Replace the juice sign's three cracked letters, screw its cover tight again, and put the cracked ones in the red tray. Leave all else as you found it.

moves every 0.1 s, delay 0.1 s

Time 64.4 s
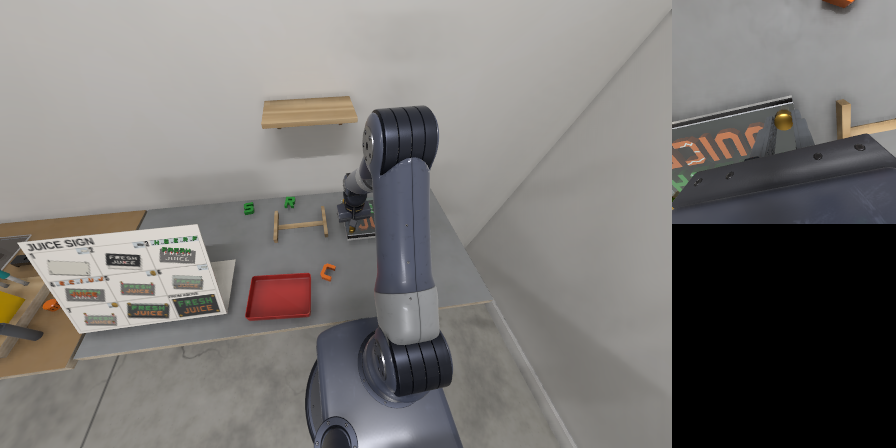C552 R514668377500600500401500483024e523543326 E492552

hold
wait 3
R501497495500505500500
R502495489500510500500
R504495479500515500500
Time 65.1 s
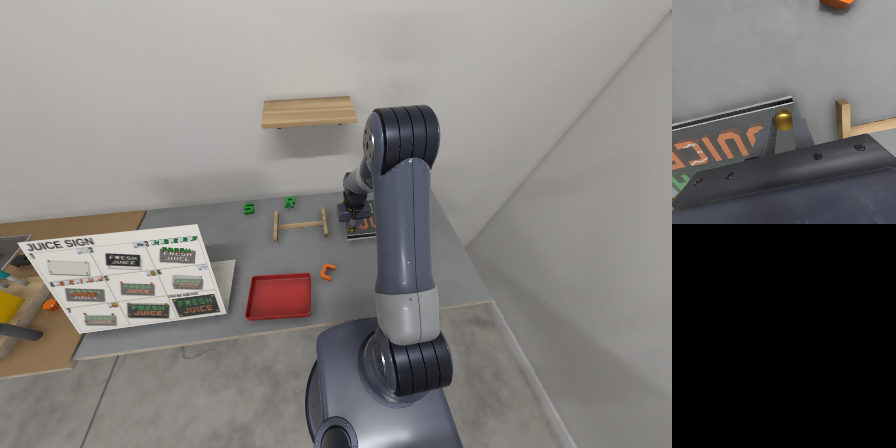C552 R515668376500600500401500488024e523542324 E492552

R506498471500518500500
R506505467500518500500
R506514467500519500500
R504522479500519500500
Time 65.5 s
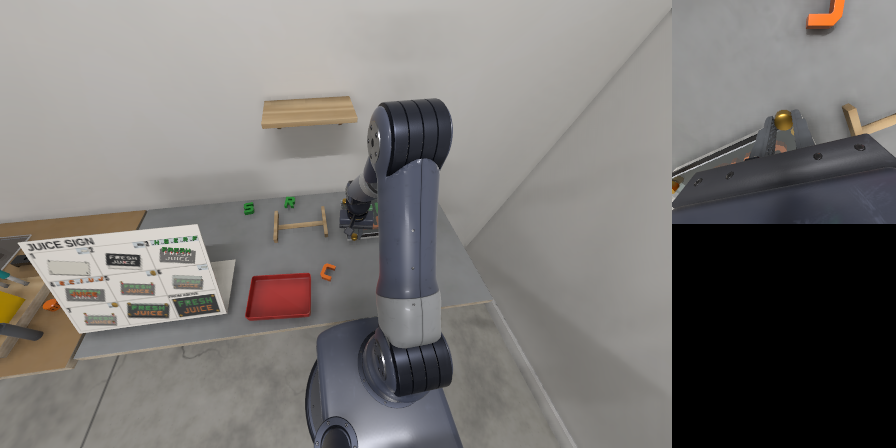C552 R517669364500600500401500515024e524539320 E492552

R502525492500519500500
R501521499500519500500
R500514500500518500500
R500509499500513500500
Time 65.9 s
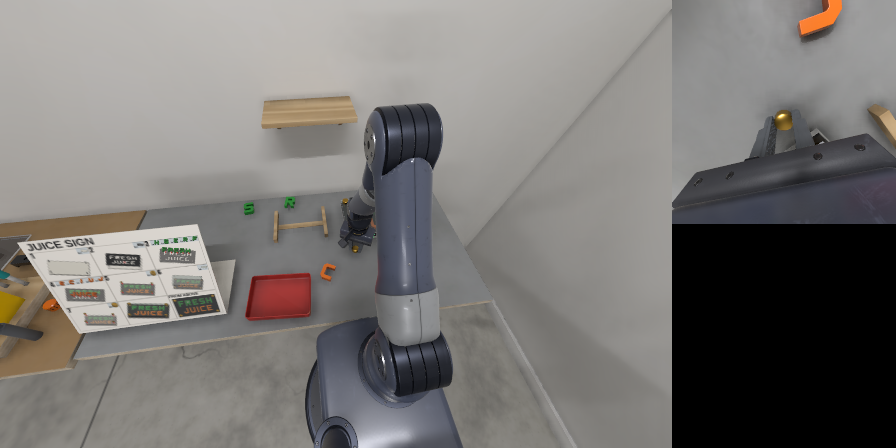C552 R517679360500600500410500543024e523544326 E492552

R500506499500508500500
R501504499500504500500
R501501500501501500518
hold
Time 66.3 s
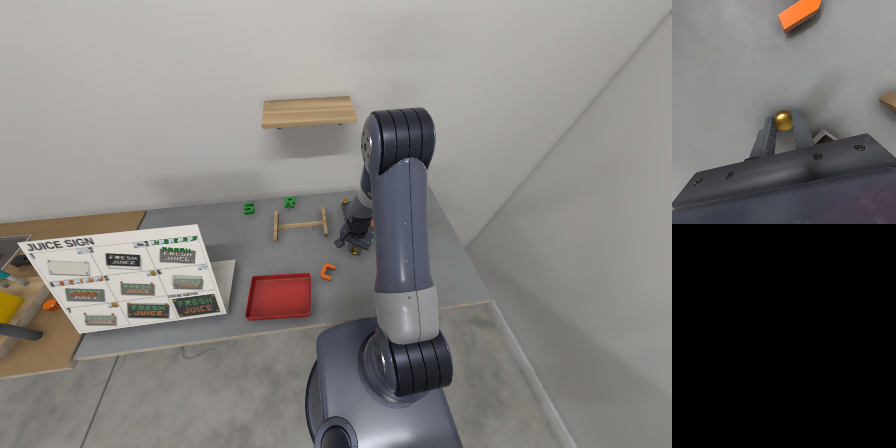C552 R517681360500600500415500552025e523545327 E492552

R500499499500500500500
hold
hold
hold
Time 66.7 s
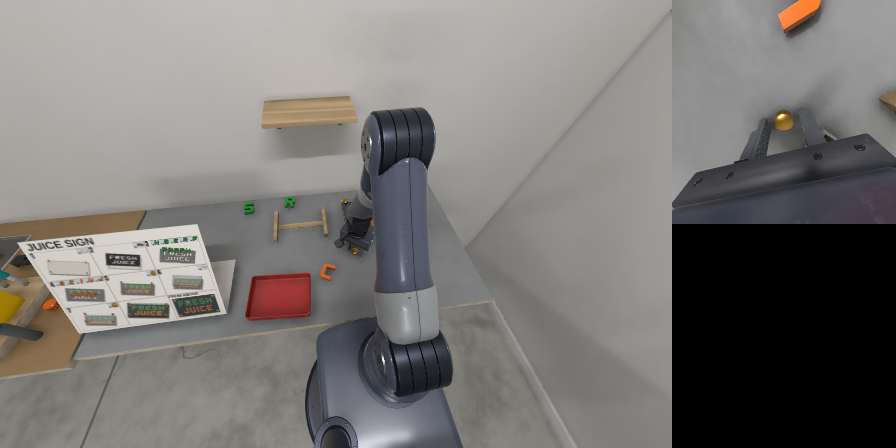C552 R517681360500600500415500552042e523545327 E492552

R501492500
R501483500
R501472500
R500465504500501500500
R498467519500502500500
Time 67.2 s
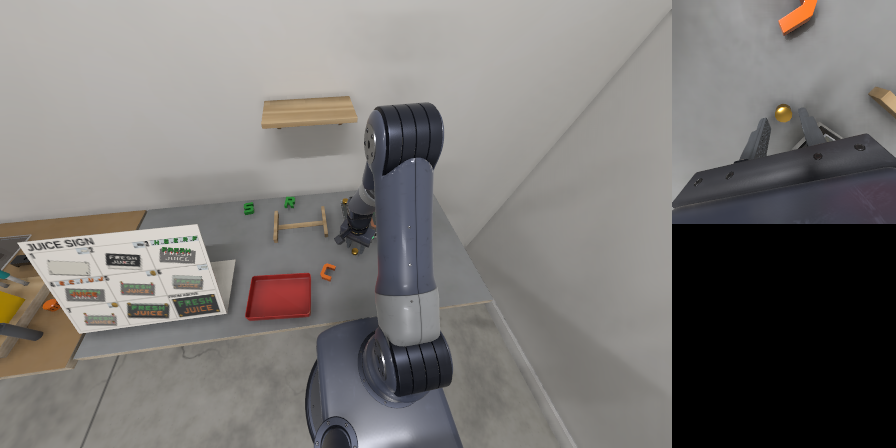C552 R517672361500600500415500553042e524538320 E492552

R495474535500503500500
R494486547500503500500
R494496551500503500500
R494501553500503500500
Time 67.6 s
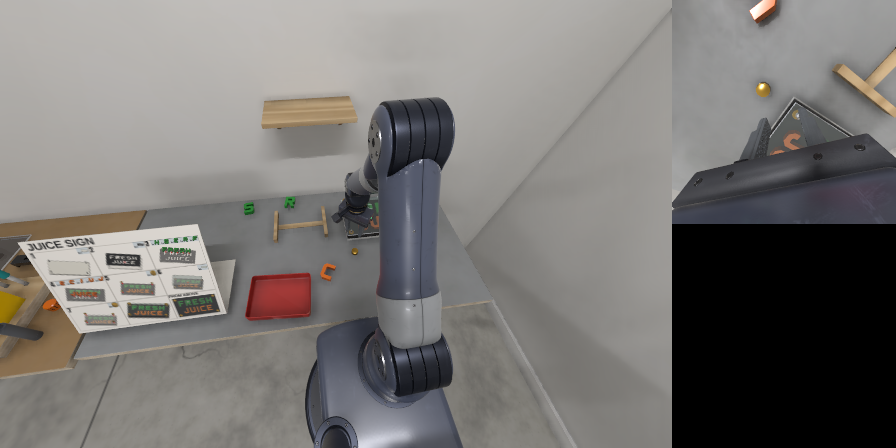C552 R515663377500600500417500556042e523542324 E492552

R493500552500503501500
R493500552500504501500
R494500551501504500500
R495501546501503500500
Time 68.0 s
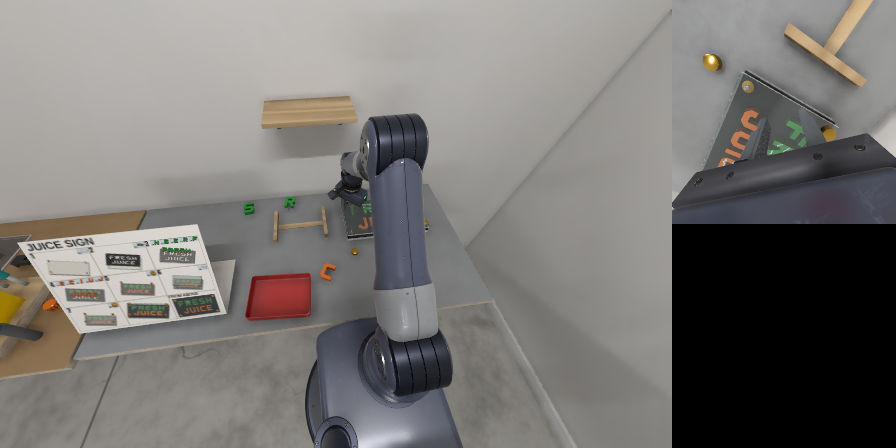C552 R512663400500600499420500560042e522554336 E492552

R495501539501503500500
R497503526
R498505515501502500500
R500503507
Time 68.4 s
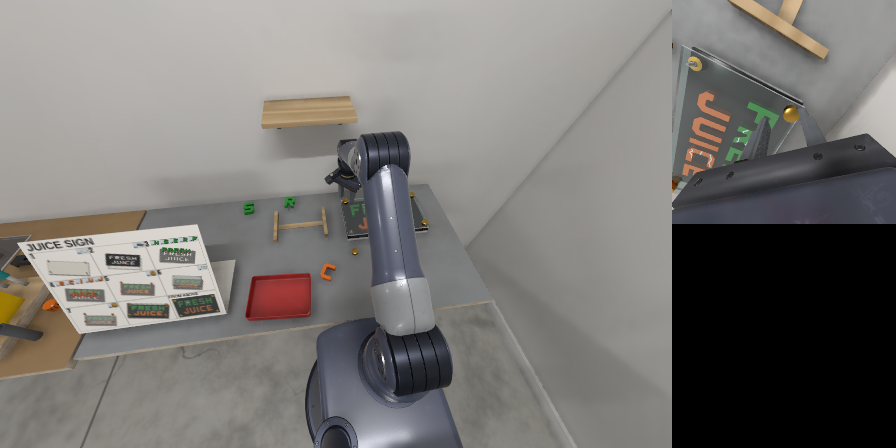C552 R510664415500600500423500563042e521565343 E492552

hold
hold
R500499499
hold
hold
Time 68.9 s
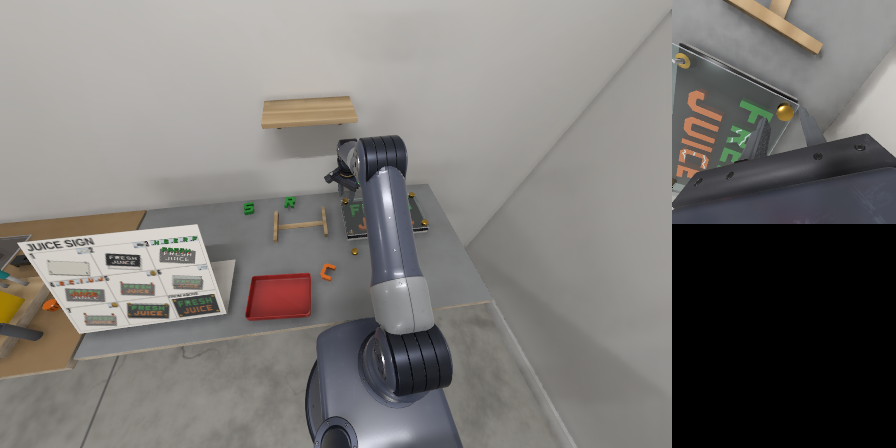C552 R510665416500600500423500564042e521565343 E492552

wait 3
R500505499500500500493
R499511499
R499513499
R500511499
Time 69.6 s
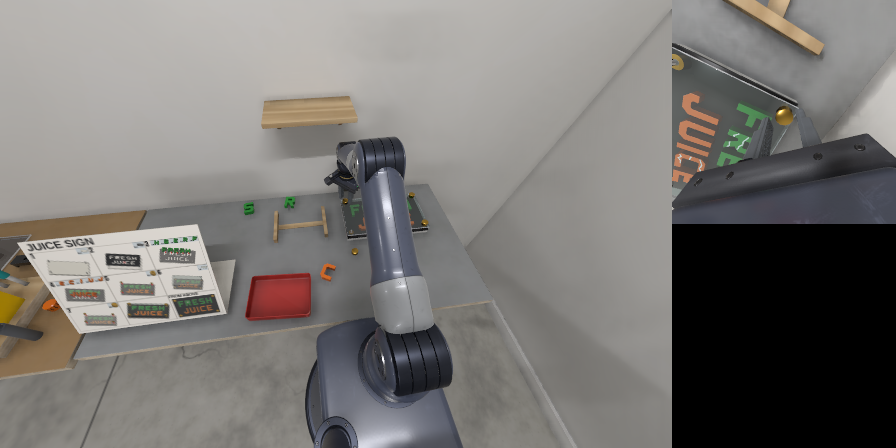C552 R510669416500600500423500564035e521567344 E492552

R501506499
hold
hold
R500500499500500500483
hold
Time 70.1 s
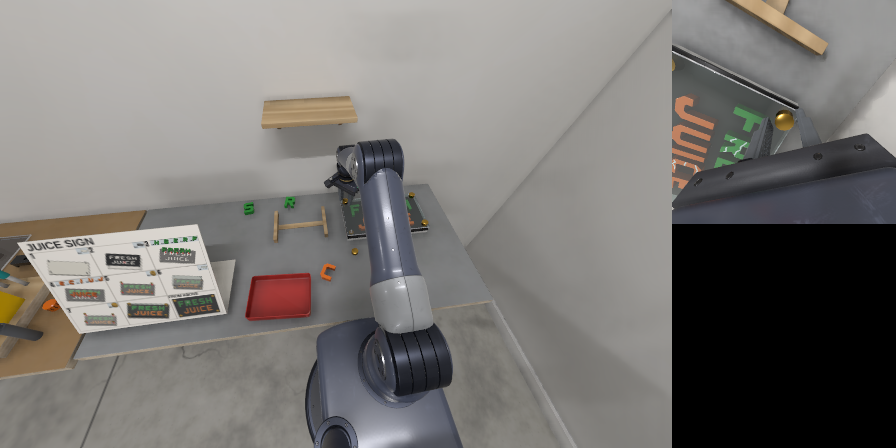C552 R510671416500600500423500564035e521568345 E492552

hold
hold
R501499499500497500500
R501499499500479500500
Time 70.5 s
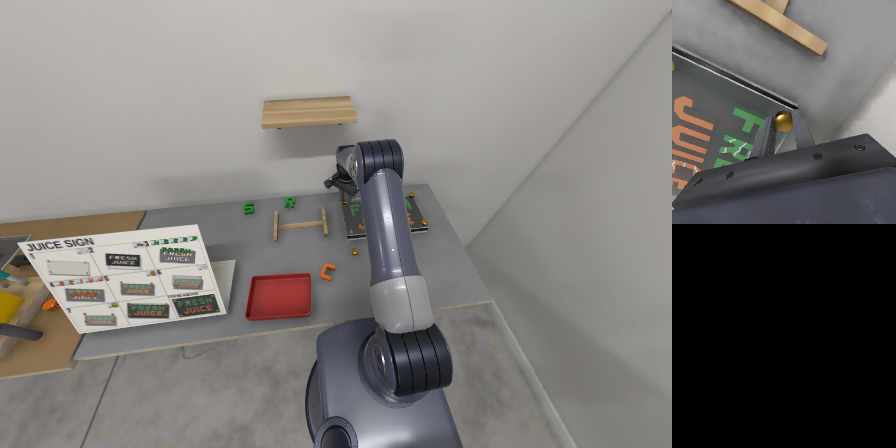C552 R510671416500600500423500564025e521568345 E492552

R501499499500460500490
R501499499500452500500
R501499499500451500500
R501499499500451500500
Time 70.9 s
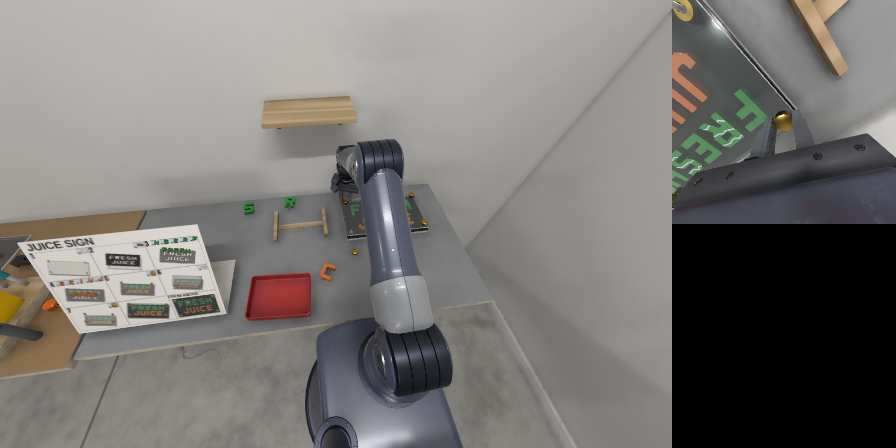C552 R510671416500600500401500510025e521568345 E492552

R501499499500451500500
R501499499500451500500
R501499499500450500500
R501499499500450499500
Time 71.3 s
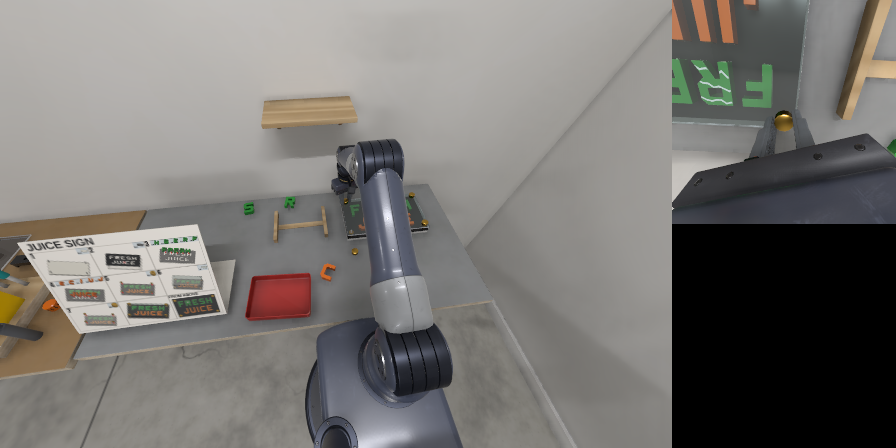C552 R510671416500600500420500439025e521568345 E492552

R501499499500450499500
R501499499500451499500
R501499499500451499500
R501499499500450500500
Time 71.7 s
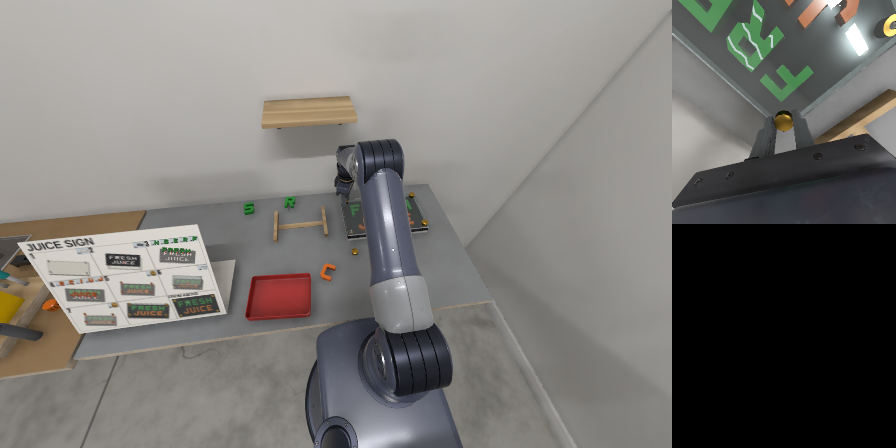C552 R510671416500600500484500401025e521568345 E492552

R501499499500451500500
R501499499500450500500
R501499499500450500500
R501499499500450499500
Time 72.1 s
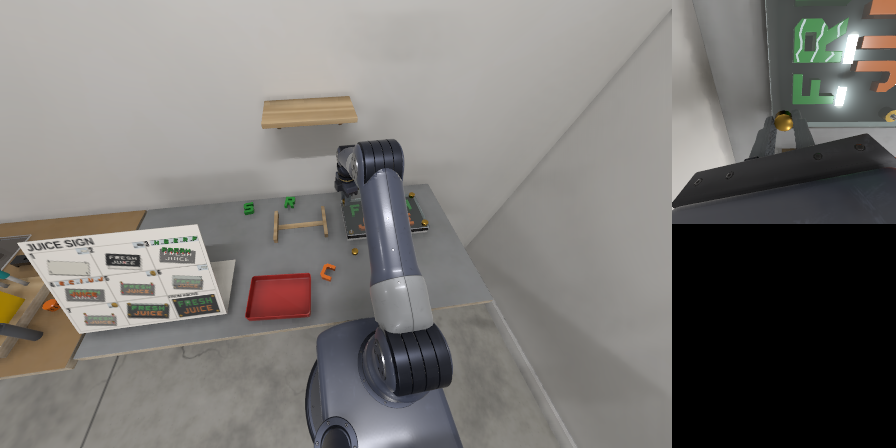C552 R510671416500600500556500417025e521568345 E492552

R501499499500451499500
R501499499500450500500
R501499499500454500515
R501499499500472500507
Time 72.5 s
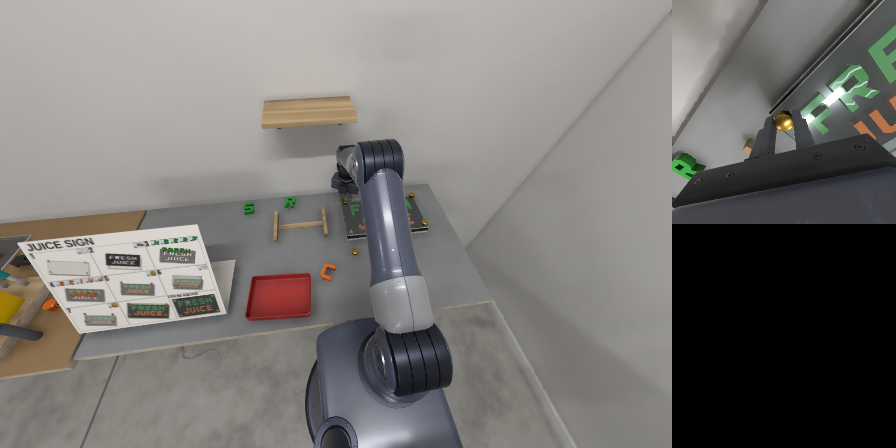C552 R510671416500600500597500477025e521568345 E492552

R501499499500490500500
hold
R500499500500504500500
R500499500500524500500
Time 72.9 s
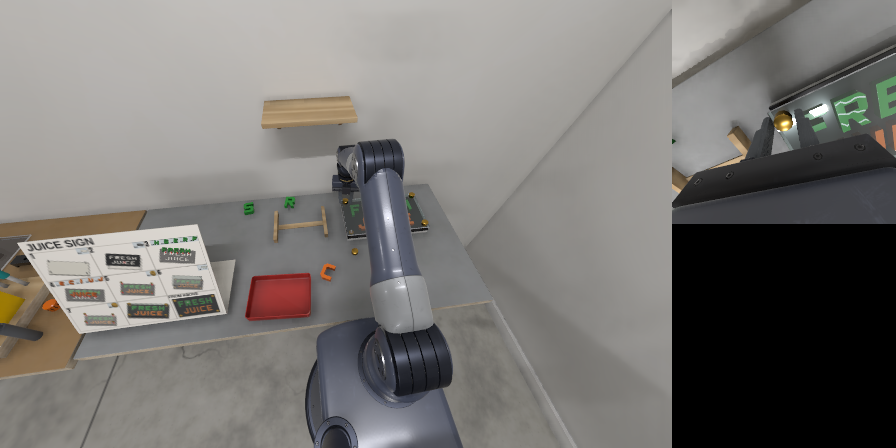C552 R510671416500600500600500493032e521568345 E492552

R501499499500544500500
R501499499500553500500
R501499499500555500500
R500499499500555500500
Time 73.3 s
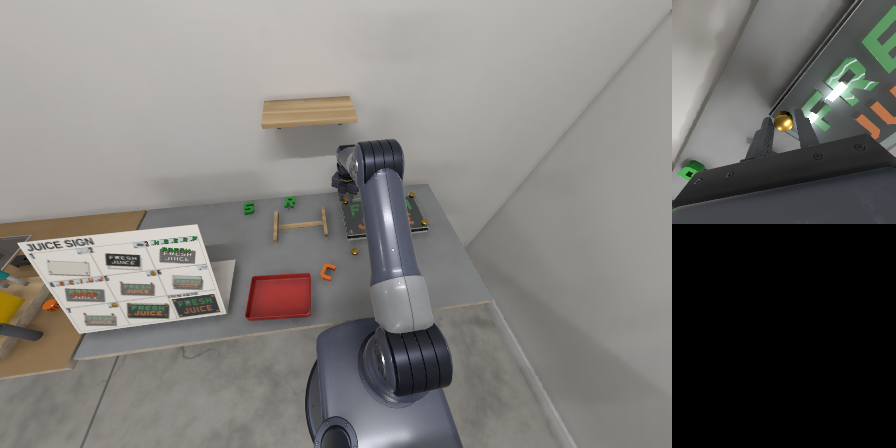C552 R510671416500600500575500434032e521568345 E492552

R500499499500555500500
R500499499501555500500
R501500499500555500500
R501499499500555500500
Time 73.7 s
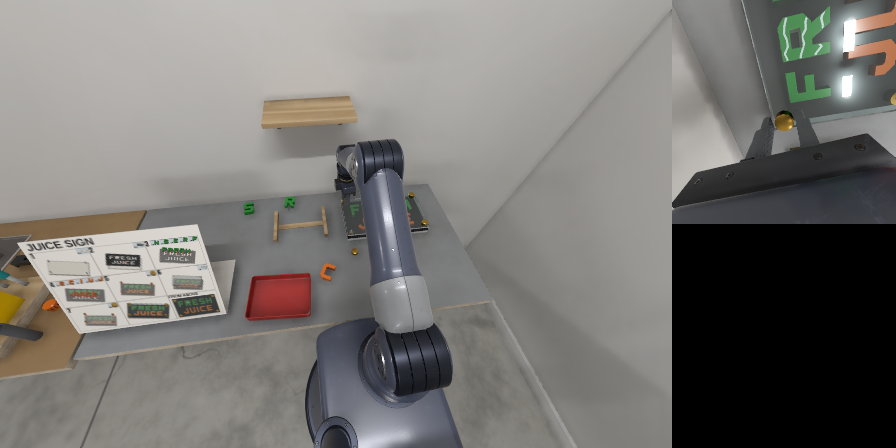C552 R510671416500600500501500400032e521568345 E492552

R501499499500556500500
R500499499500555500500
R500499499500555500500
R500499499501555500500
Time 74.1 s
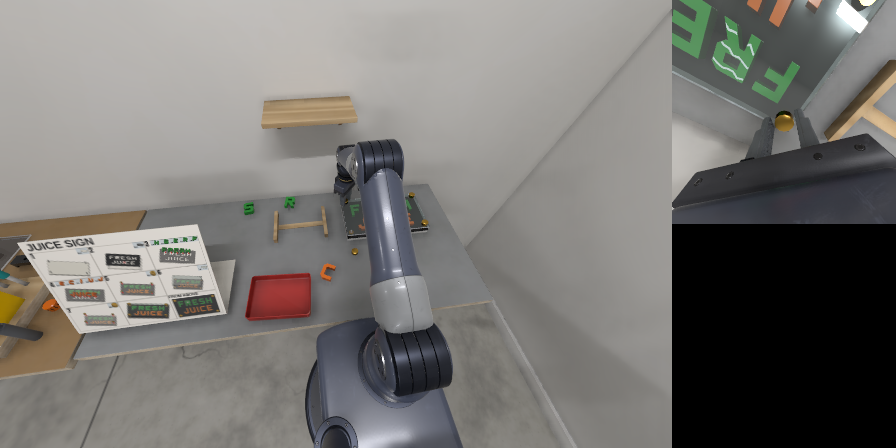C552 R510671416500600500426500433032e521569345 E492552

R501499499501555500500
R501499500500554501500
R501499500500554501500
R501500499500555500500
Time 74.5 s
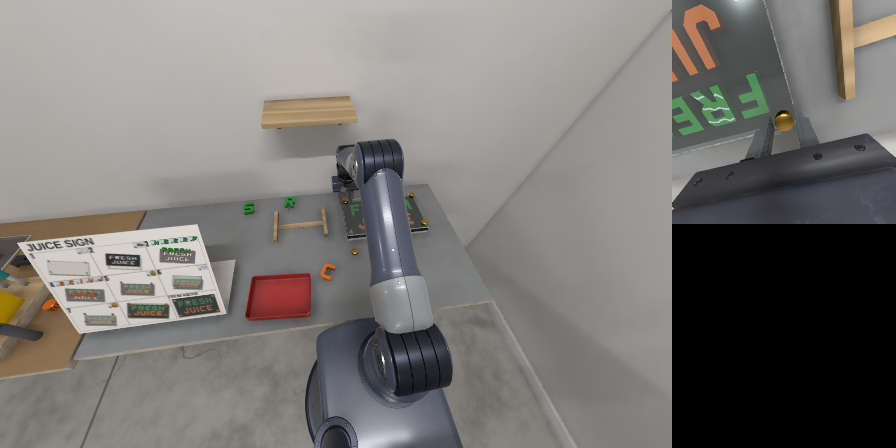C552 R510671416500600500400500510032e521568345 E492552

R500500499500555500500
R500499499501556500500
R500499499501555500500
R501499499500554500500
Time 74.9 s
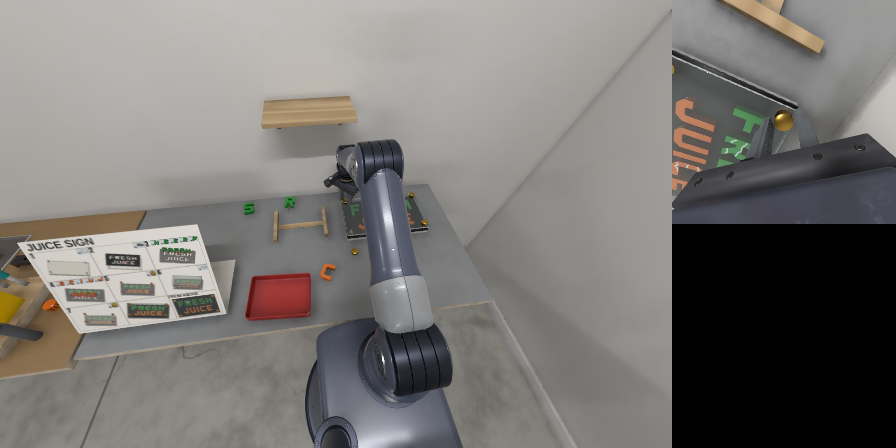C552 R510671416500600500441500581032e521568345 E492552

R501499499500554501500
R501499499501556501500
R500499499500555500500
R500499499500555500500
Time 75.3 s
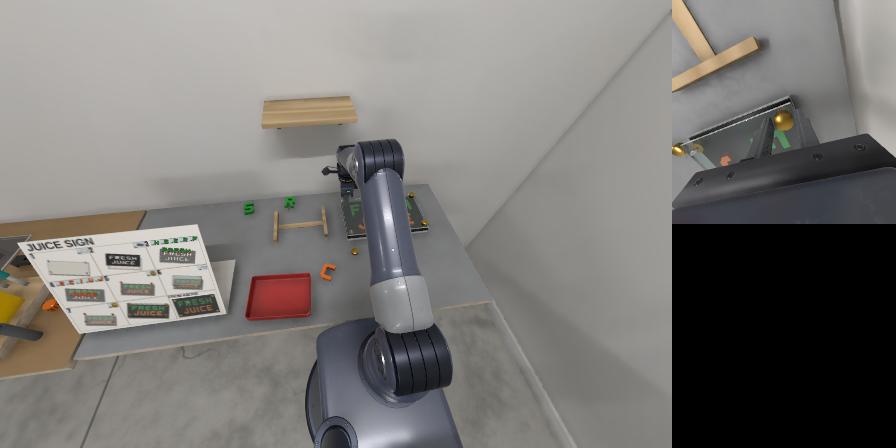C552 R510671416500600500520500598032e521568345 E492552

R500499499500555500500
R501499499500554500500
R501499500501552500500
R501500499501532500500
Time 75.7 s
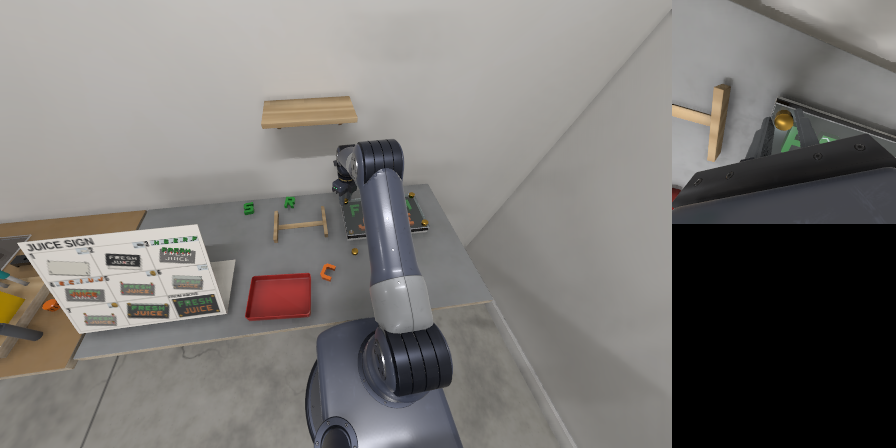C552 R510671416500600500586500551032e521568345 E492552

R500499499500511500500
hold
R501499499500500500486
R501500499
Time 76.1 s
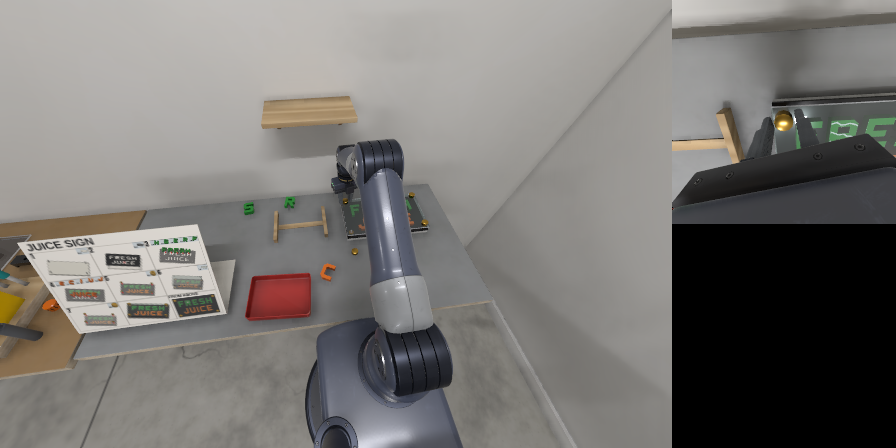C552 R510671416500600500594500534031e521568345 E492552

hold
hold
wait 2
R501499500500476500490
R501499500500453500500
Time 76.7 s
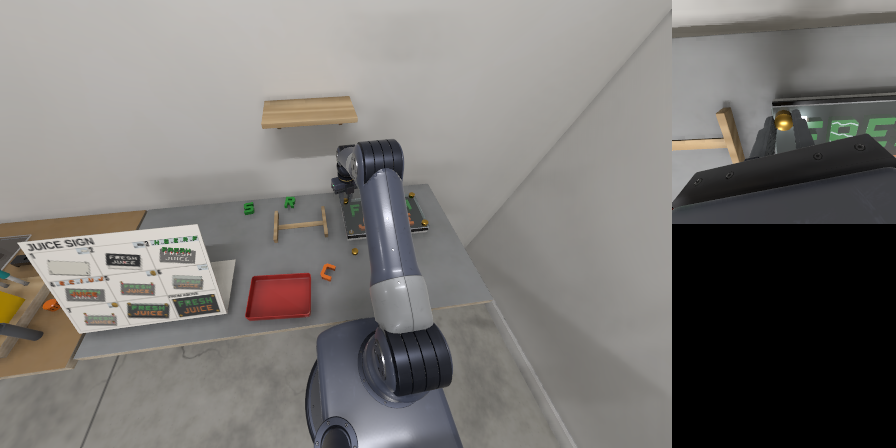C552 R510671416500600500592500539025e521569345 E492552

R501499500500446500500
R501499500500445500500
R501499500500444500500
R501499499500444500500
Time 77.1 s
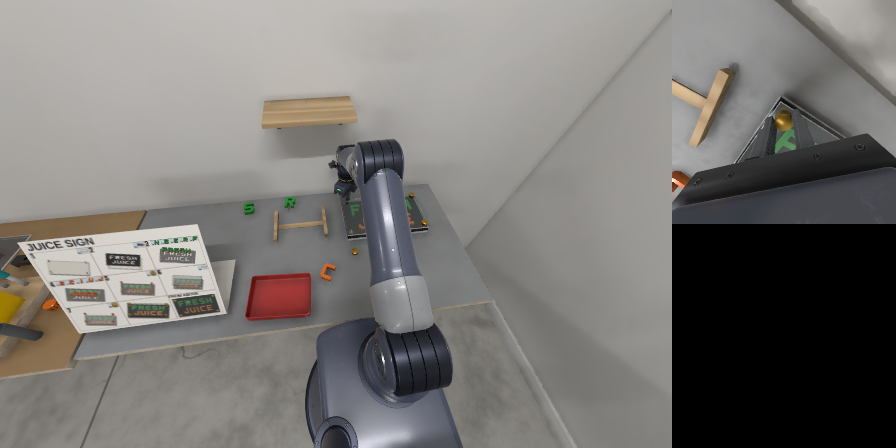C552 R510671416500600500535500594024e521568345 E492552

R501499499500444500500
R501499499500444500500
R501499499500444500500
R501499499500445500500
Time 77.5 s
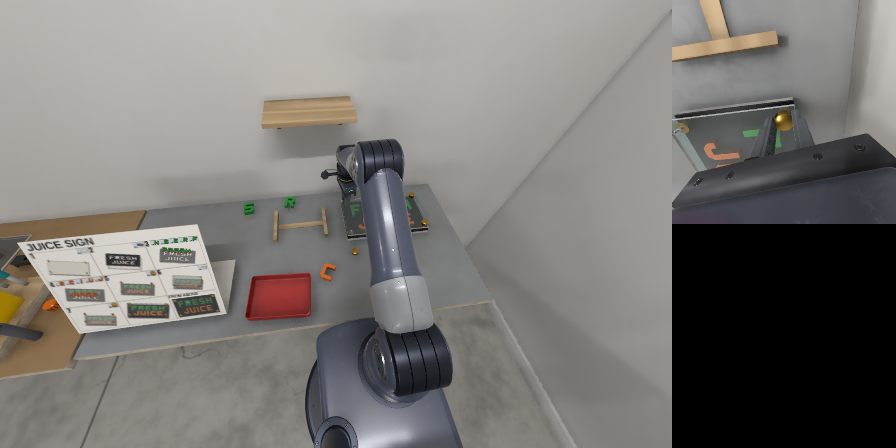C552 R510671416500600500453500588024e521568345 E492552

R501499499500445500500
R501499499500445500500
R501499499500445499500
R501499499500445499500
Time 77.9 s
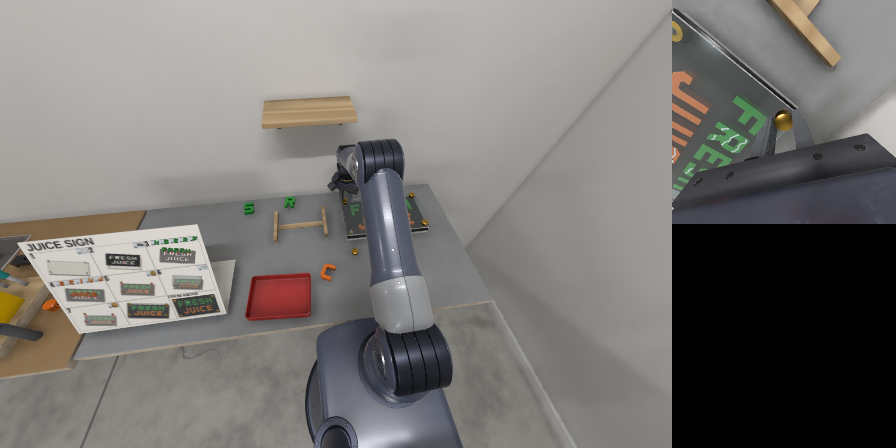C552 R510671416500600500403500525024e521568345 E492552

R501499499500445499500
R501499499500445499500
R501499499500444499500
R501499499500444499500
